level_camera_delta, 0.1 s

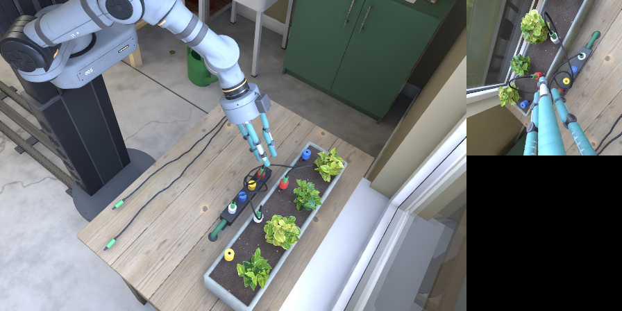R 130 781 545, 43 82 -36, -81 18 -56, 32. Base. Camera 973, 4 82 57, 100 -5 0

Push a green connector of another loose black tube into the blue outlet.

R460510507498484525500 B500500500
